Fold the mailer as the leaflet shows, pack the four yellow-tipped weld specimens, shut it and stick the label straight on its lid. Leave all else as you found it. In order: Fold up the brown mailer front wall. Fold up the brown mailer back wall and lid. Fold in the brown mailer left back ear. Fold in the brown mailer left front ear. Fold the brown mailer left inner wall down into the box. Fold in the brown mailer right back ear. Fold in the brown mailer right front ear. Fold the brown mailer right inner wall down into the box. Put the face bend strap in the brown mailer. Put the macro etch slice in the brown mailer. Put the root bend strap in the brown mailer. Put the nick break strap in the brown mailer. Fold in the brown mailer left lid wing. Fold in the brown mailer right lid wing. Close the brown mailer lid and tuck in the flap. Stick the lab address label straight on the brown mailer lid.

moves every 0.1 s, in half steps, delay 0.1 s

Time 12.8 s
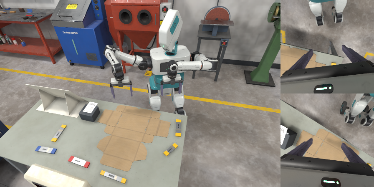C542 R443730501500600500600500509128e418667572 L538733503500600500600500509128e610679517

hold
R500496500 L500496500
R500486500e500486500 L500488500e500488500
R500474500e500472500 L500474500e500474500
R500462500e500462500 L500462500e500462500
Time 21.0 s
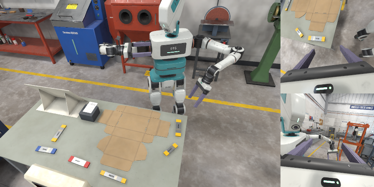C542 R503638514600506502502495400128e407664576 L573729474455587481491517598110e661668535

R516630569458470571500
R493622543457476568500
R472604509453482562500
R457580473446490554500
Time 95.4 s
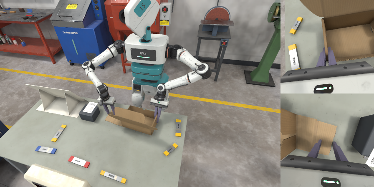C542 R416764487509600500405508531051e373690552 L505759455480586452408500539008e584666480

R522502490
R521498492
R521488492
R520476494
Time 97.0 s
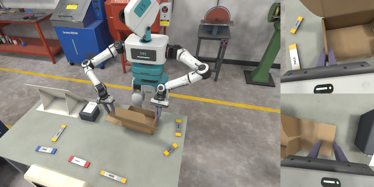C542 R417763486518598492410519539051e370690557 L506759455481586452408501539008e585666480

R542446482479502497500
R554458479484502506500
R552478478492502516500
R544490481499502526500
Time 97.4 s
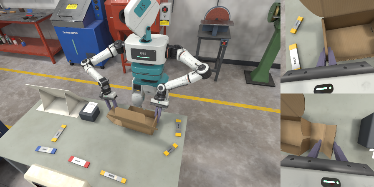C542 R424753483514597480410521538050e369688558 L506759455481586452408501539008e585666480

R542500480501502531500
R540506481502502529460
R522506490502502519460
R498502499501500507460
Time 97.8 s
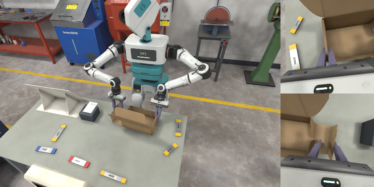C542 R433753479494598480408502539050e378688542 L506759455481586452408501539008e585666480

R487500505500500500460
R488500503500500500479
R497498501
R497498501
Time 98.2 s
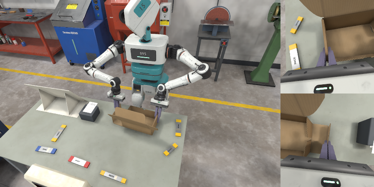C542 R429753481491598481408499539002e378687542 L506759455481586452408501539008e585666480

R496500500
R498496499
R504472497
R511444494
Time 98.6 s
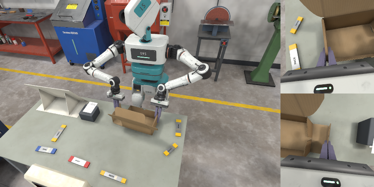C542 R429751481493598481408501539001e377687543 L506759455480586452408501539008e585666480

R523434489
R532440484
R543450478
R551456475
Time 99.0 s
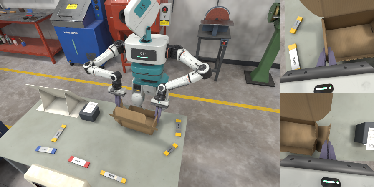C542 R435738478492598481408500539001e380682538 L506759455479586453408499539008e585666480

R556470475
R553482476
R537492482
R520496490
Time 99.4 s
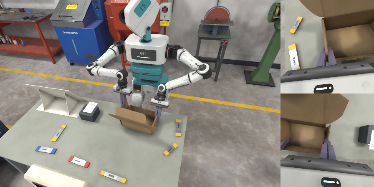C542 R446732474491598481408499539001e389679528 L505759455479586453408499539008e585666480

R510498493
R504498495499500497500
hold
hold
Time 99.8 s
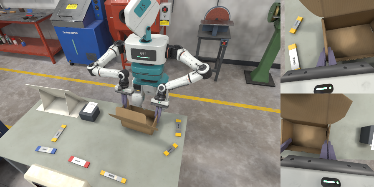C542 R447732473492598481408500539001e391679526 L505759455479586453408499539008e586666481

R493502501501500498540
R489502504500500500540
R492502503500500500540
R492498503499500497540
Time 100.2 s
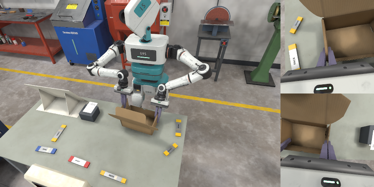C542 R446732474492598481408500539005e390679527 L505759455479585452408499539008e585666480

R464484521495502497539e458490533
R432472541489502495500e424484568
R415476551485500489500e405494604
R410494551484500482500
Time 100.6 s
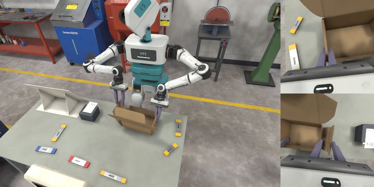C542 R436728480495597474408506539041e381677535 L505759455480586452408501539008e584666480

R411510549483502479500
R414518548483502479500
R422538543484502477500
R437562537484502477500
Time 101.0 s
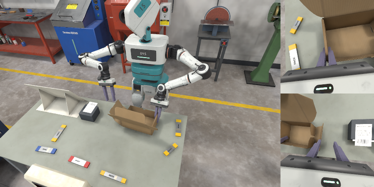C542 R418730491510592461411525538055e363679568 L505759455480586452408501539008e585666480

R464586521491502487500
R492600503
R526598488
R550584479500500500500
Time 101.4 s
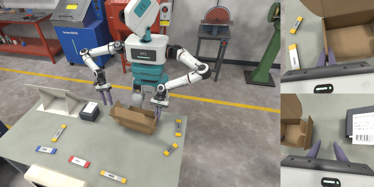C542 R412749495517588456414535537055e361680588 L505759455480586452408501539008e584666480

R561546473e513540444
R565508471499500497500
R565478471495502491500
R562464472493502486500
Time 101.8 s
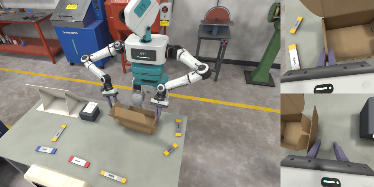C542 R426756489519588455414537536055e364689577 L505759455480586452408501539008e584666480

R559454473491500481500
R559454473491498481500
R564464472495500487500
R566474471498500495500
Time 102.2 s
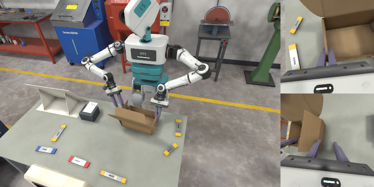C542 R438747483529582450420549534055e366691571 L505759455480586452408501539008e585666480

R567486470500500500500e531516429
R565496471502500505500
R550512479502502519500
R530526488503504532500
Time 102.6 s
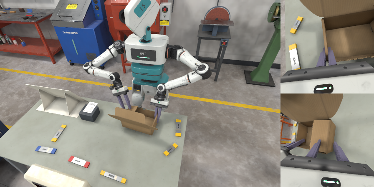C542 R452744478527583450419547535055e372695557 L505759455481586452408501539008e585666480

R513536495505504542500
R504538497507504547487
R496536500506504545500
R488532501506502538473
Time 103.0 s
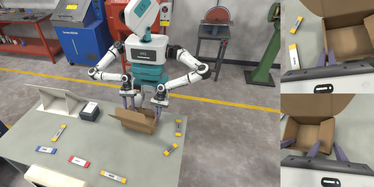C542 R455751477499588453410519538055e385698539 L505759455481586452408501539008e584666480

R486530502507500528500
R485526504507500519460
R485518504505500509472
R489516504
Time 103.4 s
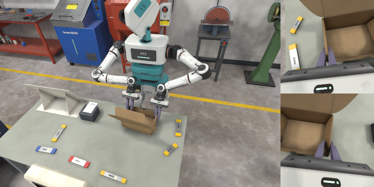C542 R452755478482588456408500539017e393698532 L505759455481586452408501539008e584666480

R492518503
R495518502503500499492
R495512502502502501493
R498508499503500499495
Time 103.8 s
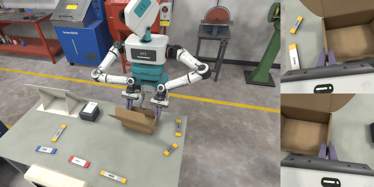C542 R451756478482588456408501539009e393699533 L505759455481586452408501539008e584666480

R498502499503500499500
R498496499
R498490499
R498488499
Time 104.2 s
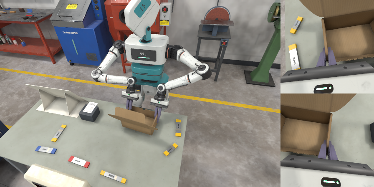C542 R451756478481588456408499539008e393699532 L505759455480586452408500539008e585666480

R499490497
hold
hold
hold
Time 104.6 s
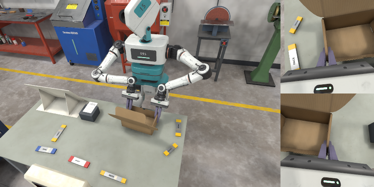C542 R451755478480588457408498539008e393698532 L505759455479586453408499539008e585666480

R500502500500500500500
hold
hold
hold
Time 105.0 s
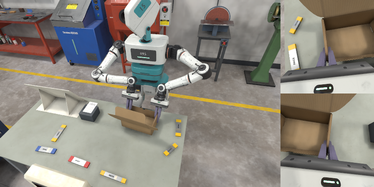C542 R451756478480588457408498539008e393698532 L505759455479586453408500539008e585666480

R501502498
hold
hold
R501500498
hold
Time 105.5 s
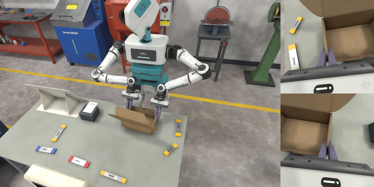C542 R451756478480588457408498539008e393698532 L505759455480586453408500539008e585666480

R501500498500500500510 L504516502501500498509
L505504504
R500502496497500501500 L505498504501500498517
R496502489491502500500
R496504489491502500497 L500478500
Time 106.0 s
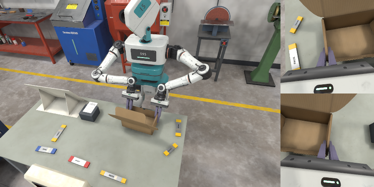C542 R451756478480588456408499539018e393698532 L506759456480586453408500539017e585666480

R498504495496500500500 L498446499
L498420499e513452510
R500502500 L500414500e514446513
R500502500500500500497 L473432501507500503497
